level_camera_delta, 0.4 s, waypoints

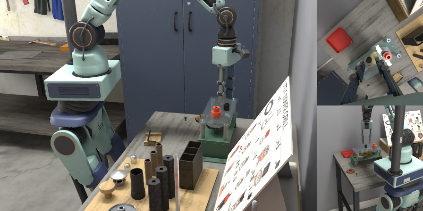R 219 477 1214, 1 100 0, -63 0 -78, 40. Base. Camera 672, -2 38 92, 100 5 0

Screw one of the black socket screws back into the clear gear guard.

R449487460500430501479 B500500500
